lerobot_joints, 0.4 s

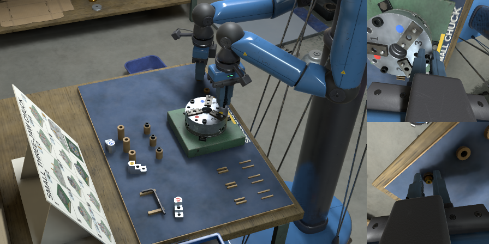R joints 4 -26 116 0 -89 -155, 268 -229 36, 0 0 -100, 49 87 0, 20. L joints -43 -8 117 0 -109 -47, 297 14 120, 0 0 -100, -100 0 0, 12. Torso joints 828. Base. Camera 933 1249 1250, -29 -69 -66, -93 35 4
{"right_j1.pos": 4.1, "right_j2.pos": -26.5, "right_j3.pos": 115.7, "right_j4.pos": -0.1, "right_j5.pos": -89.3, "right_j6.pos": -154.5, "right_grip.pos": 21, "left_j1.pos": -42.9, "left_j2.pos": -8.4, "left_j3.pos": 116.9, "left_j4.pos": 0.0, "left_j5.pos": -108.5, "left_j6.pos": -47.2, "left_grip.pos": 13, "t1.pos": 828.3, "forward.pos": 0.0, "left.pos": 0.0, "turn_left.pos": 0.0}

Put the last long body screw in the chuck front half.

{"right_j1.pos": 4.2, "right_j2.pos": -26.4, "right_j3.pos": 115.5, "right_j4.pos": -0.1, "right_j5.pos": -89.3, "right_j6.pos": -154.5, "right_grip.pos": 21, "left_j1.pos": -42.8, "left_j2.pos": -8.6, "left_j3.pos": 116.2, "left_j4.pos": 0.0, "left_j5.pos": -107.6, "left_j6.pos": -47.2, "left_grip.pos": 0, "t1.pos": 828.2, "forward.pos": -0.1, "left.pos": 0.2, "turn_left.pos": 0.0}
